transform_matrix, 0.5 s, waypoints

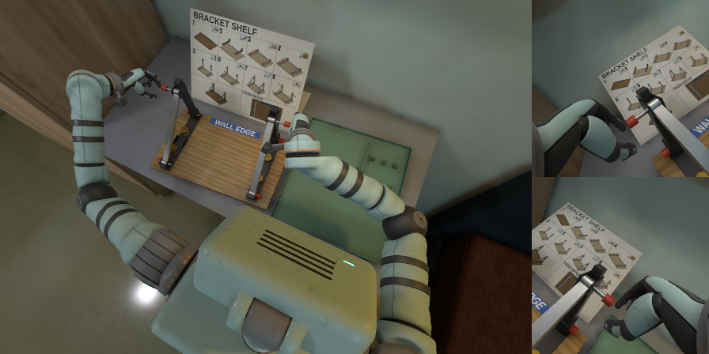R 530 156 178, 21 29 -93, 95 15 26, 12, tips 13 22 104, 13 57 106, 6 37 61. L 479 604 178, 27 -26 -93, -96 -8 -26, 13, tips 12 -21 105, 13 -57 106, 5 -36 62. Base. Camera 147 5 833, 31 22 -92, 46 -89 -5
right matrix: -0.213 0.953 0.215 0.530 0.946 0.147 0.289 0.156 0.244 0.265 -0.933 0.178; gripper: 0.012; thumb: 0.013 0.022 0.104; index: 0.013 0.057 0.106; middle: 0.006 0.037 0.061
left matrix: 0.008 -0.962 0.274 0.479 -0.961 -0.083 -0.263 0.604 0.275 -0.261 -0.925 0.178; gripper: 0.013; thumb: 0.012 -0.021 0.105; index: 0.013 -0.057 0.106; middle: 0.005 -0.036 0.062
base: 0.000 0.000 0.000

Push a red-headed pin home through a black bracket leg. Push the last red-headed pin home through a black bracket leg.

right matrix: -0.213 0.954 0.212 0.528 0.946 0.147 0.287 0.155 0.243 0.262 -0.934 0.176; thumb: 0.013 0.021 0.104; middle: 0.006 0.036 0.062
left matrix: 0.008 -0.962 0.273 0.478 -0.961 -0.083 -0.263 0.604 0.276 -0.260 -0.925 0.178; index: 0.012 -0.057 0.106
